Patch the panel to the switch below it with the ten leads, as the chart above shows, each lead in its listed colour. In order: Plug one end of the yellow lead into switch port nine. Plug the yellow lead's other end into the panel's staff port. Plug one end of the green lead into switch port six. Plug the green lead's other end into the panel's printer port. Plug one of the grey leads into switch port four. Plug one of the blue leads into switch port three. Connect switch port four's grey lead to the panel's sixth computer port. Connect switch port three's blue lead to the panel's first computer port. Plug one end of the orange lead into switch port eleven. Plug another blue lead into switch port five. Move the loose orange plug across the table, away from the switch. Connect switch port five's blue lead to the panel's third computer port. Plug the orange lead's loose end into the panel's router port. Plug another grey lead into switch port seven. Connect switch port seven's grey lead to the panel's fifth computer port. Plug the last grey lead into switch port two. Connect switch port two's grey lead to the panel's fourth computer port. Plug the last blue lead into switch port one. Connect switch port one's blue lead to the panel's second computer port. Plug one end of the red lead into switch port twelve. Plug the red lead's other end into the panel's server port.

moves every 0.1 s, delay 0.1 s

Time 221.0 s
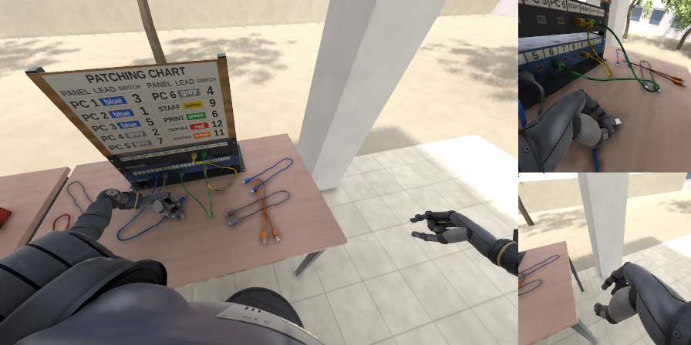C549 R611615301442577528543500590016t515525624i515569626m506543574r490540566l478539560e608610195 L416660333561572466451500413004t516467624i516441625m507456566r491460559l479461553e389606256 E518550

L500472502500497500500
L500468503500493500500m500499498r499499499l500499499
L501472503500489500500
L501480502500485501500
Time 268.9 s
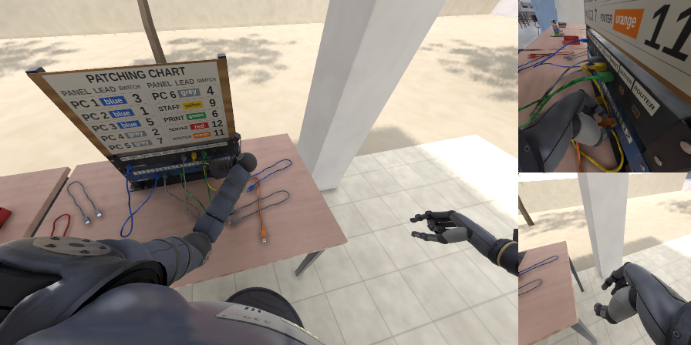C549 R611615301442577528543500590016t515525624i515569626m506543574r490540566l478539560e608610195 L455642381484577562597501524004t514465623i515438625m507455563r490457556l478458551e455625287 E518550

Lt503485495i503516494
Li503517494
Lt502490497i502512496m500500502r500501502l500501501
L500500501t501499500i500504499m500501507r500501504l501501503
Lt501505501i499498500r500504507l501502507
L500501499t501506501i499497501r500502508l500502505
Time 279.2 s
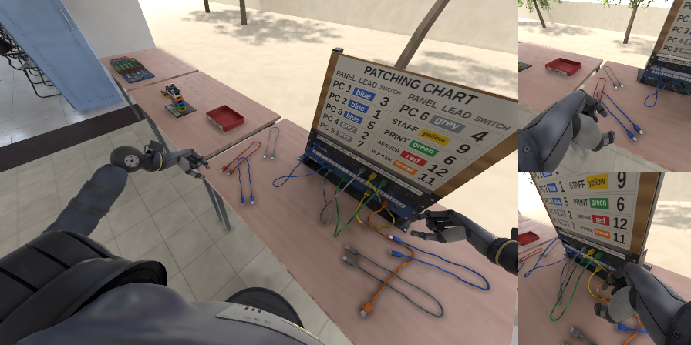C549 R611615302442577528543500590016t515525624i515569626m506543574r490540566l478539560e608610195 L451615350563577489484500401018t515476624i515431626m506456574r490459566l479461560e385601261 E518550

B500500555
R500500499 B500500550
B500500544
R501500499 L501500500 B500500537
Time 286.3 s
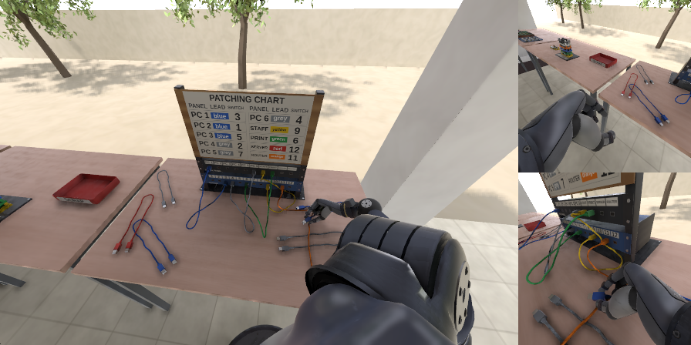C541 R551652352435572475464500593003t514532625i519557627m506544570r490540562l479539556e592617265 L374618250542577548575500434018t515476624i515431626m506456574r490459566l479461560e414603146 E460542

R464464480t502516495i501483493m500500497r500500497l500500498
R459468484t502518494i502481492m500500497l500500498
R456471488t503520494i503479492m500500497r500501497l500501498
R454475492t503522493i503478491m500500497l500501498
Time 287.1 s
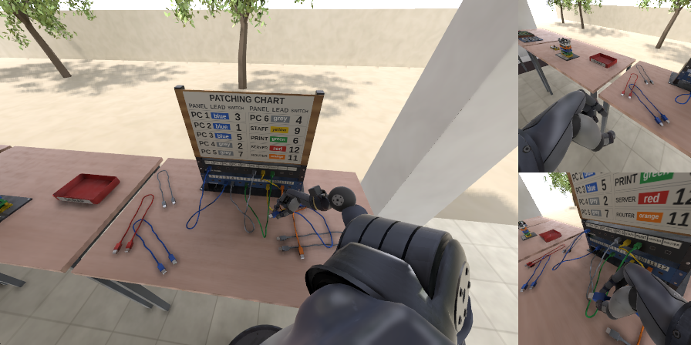C541 R513627342435572475463500593003t514532625i516557626m506544563r490541557l478541552e590619263 L374618250542577548575500434018t515476624i515431626m506456574r490459566l479461560e415604146 E460542

R450484511t502513496i503486495r500501499l500501499e477514541
R454485515500502500500t502512497i501487496e473513541
R460487517500505500500t503514496i498486495r500501499e470511536
R471490514500510499500t503517495i500483493
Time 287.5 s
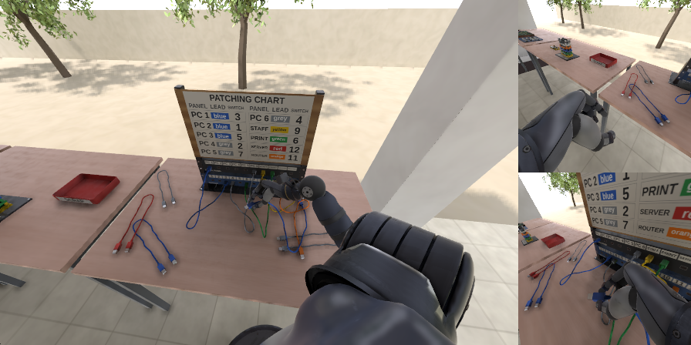C541 R492620348435572476465500594004t514531625i518557627m506545563r490542556l478542551e580624281 L374618250542577548575500434018t515476624i515431626m506456574r490459566l479461560e415603146 E460542

R481493509500516499500t503515496i501485494
R487495507501519500500t502513497i501488496
R489497508501519500500t502512497i502489496
R489499510500519499500
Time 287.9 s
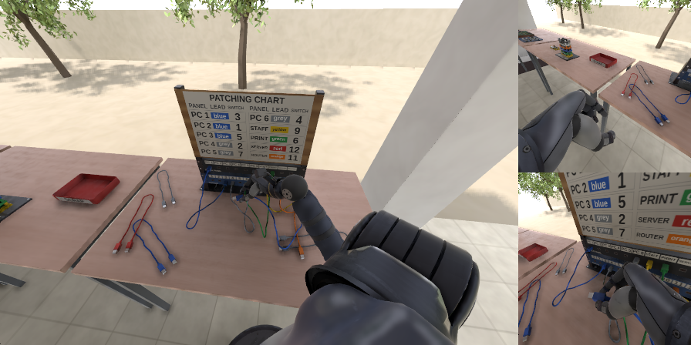C541 R484617353432572492488500599005t514531625i516557626m506545563r490543555l478542551e567629285 L374618250542577548575500434018t515476624i515431626m506456574r490459566l479461560e414603146 E460542

R489501512500519499500i502488496
R490502512500519499500e476505500
R491504512500519499500e488501508
R493506512500519499500t501512497e489500509
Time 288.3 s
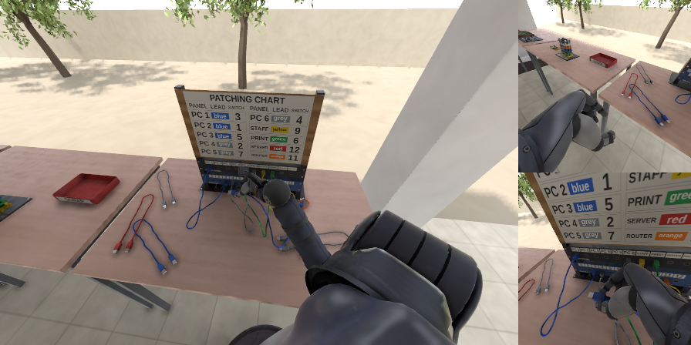C541 R479618358433573511517500599005t514531625i516557626m506545563r490543555l478542551e554633283 L374618250542577548575500434018t515476624i515431626m506456574r490459566l479461560e415603146 E460542

R495508512500519499500e487500508
R495509512500519499500e489499511
R495510511500519499500e490498513
R496510511500520499500e487498512
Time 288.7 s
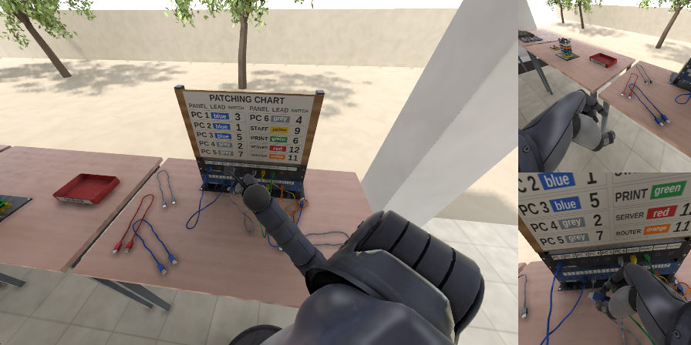C541 R477621364440574530544500590005t514531625i516557626m506545563r490543555l478542551e549633287 L374618250542577548575500434018t515476624i515431626m506456574r490459566l479461560e415603146 E460542

R497511511500519499500e486498512
R498512511500519500500e485498512
R498513511499519500500e484497514
R497513510499519499500e482496514
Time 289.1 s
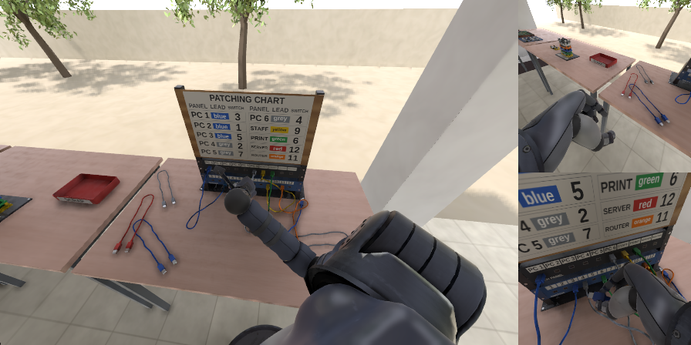C541 R476627369451574546569500573005t514531625i516557626m506545563r490543555l478542551e543632293 L374618250542577548575500434018t515476624i515431626m506456574r490459566l479461560e415603146 E460542

R498512510499519499500e482495515
R498512510499519500500e479495511
R499513510500519500500e475496505
R498514509500519499500e472496502
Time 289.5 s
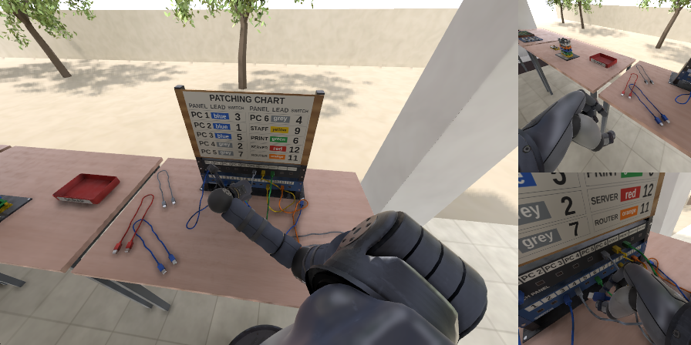C541 R475632374467575557587500550005t514531625i516557626m506545563r490543555l478542551e535630298 L374618250542577548575500434018t515476624i515431626m506456574r490459566l479461560e415604146 E460542

R498513510499518499500
R498513510499518500500t500512497
R499513510499519500500
R499513510499519500500
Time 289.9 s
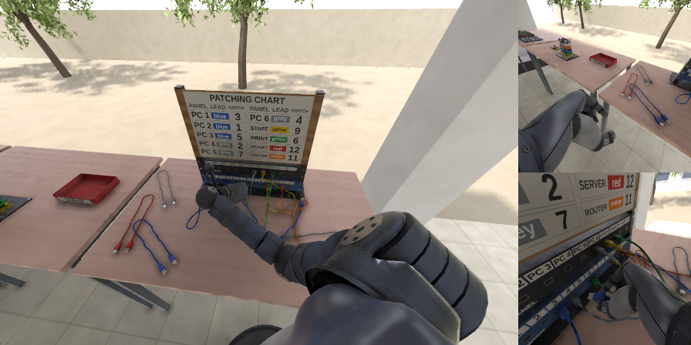C541 R475638379485576564597500524005t513531625i516557626m506545563r490543555l478542551e523627299 L374618250542577548575500434018t515476624i515431626m506456574r490459566l479461560e415603146 E460542

R499514510499519500500
R499514511499519500500
R499512511499518500500
R500508510500511500500t503513496i502487495
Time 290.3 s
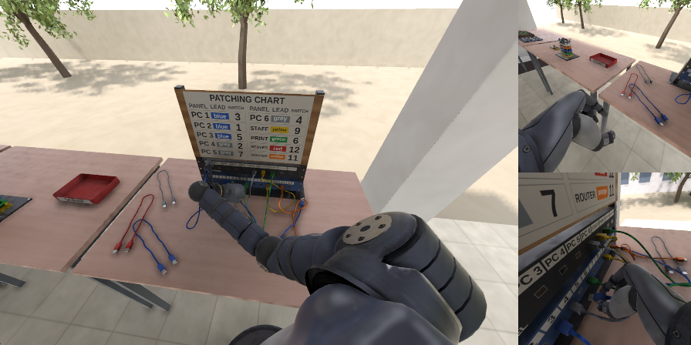C541 R475644384503576564600500495004t512531625i516557626m506545563r490543555l478542551e510622303 L374618250542577548575500434018t515476624i515431626m506456574r490459566l479461560e415603146 E460542

R502503509t503512497i502488496
R502500507
R501499504
R500500502
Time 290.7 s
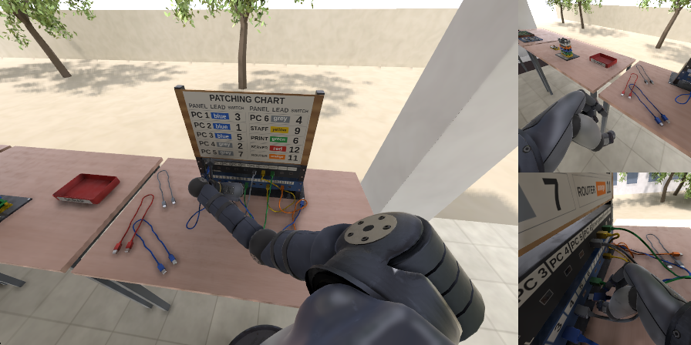C541 R476646387508576564599500488004t512532625i516557626m506545563r490543555l478542551e505618306 L374618250542577548575500434018t515476624i515431626m506456574r490459566l479461560e414604146 E460542

hold
hold
hold
hold
R500499499503503502500
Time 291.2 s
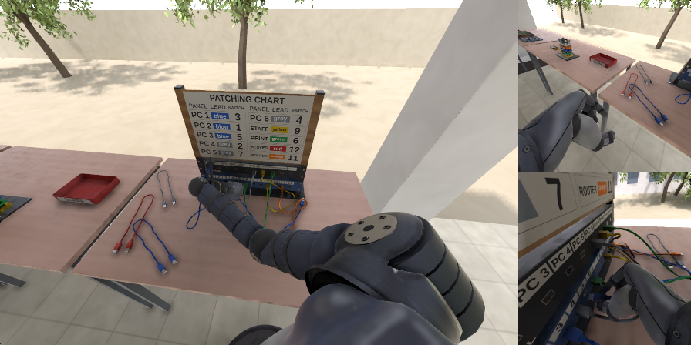C541 R476646388508576564599500489004t512532625i516557626m506545563r490543555l478542551e505617306 L374618250542577548575500434018t515476624i515431626m506456574r490459566l479461560e415603146 E460542

R500499498506507504500e501499503
R499499498508508504500
R500499500507508504500
R500499501504505502500
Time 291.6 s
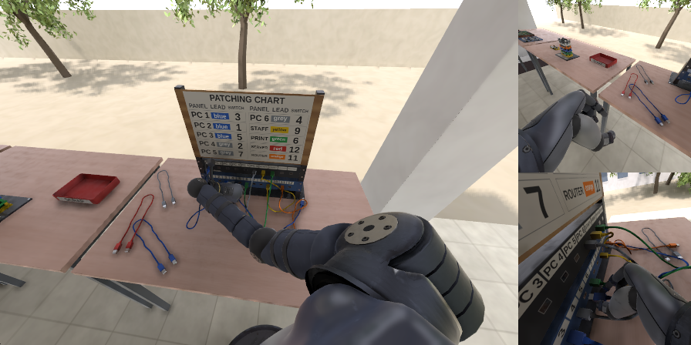C541 R476645387510571570598506480004t512532625i516557626m506545563r490543555l478542551e505617307 L374618250542577548575500434018t515476624i515431626m506456574r490459566l479461560e415603146 E460542

R500499502
hold
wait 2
R500500501
R500499502
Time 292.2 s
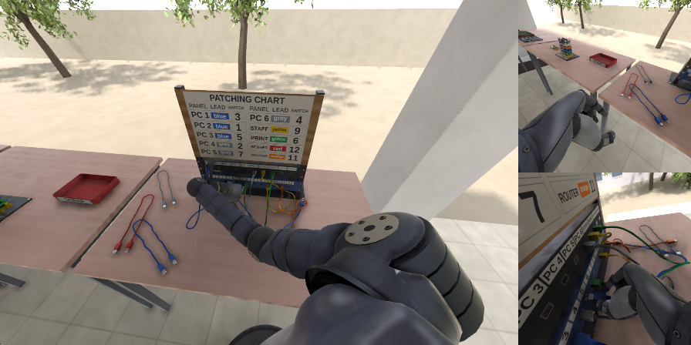C541 R476645388511569571597508477004t512532625i516557626m506545563r490543555l478542551e504616307 L374618250542577548575500434018t515476624i515431626m506456574r490459566l479461560e415603146 E460542

R500499504
R501500506
R501501507
R500500507
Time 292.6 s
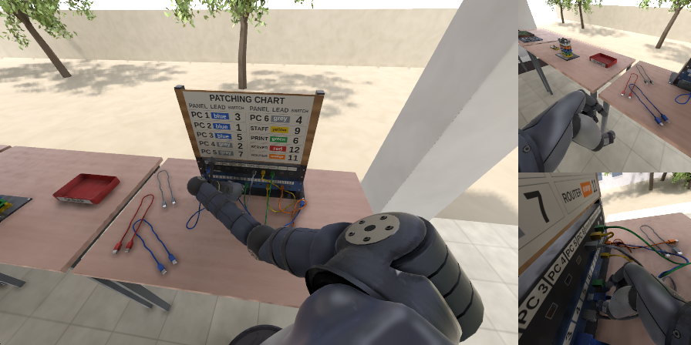C541 R476645389512569571597507477004t512532625i516557626m506545563r490543555l478542551e504615308 L374618250542577548575500434018t515476624i515431626m506456574r490459566l479461560e415603146 E460542

R500499507t504512497i502486496
R500500508t505514496i503484495
R500501507t504516495i503481493
Rt505518494i504479492
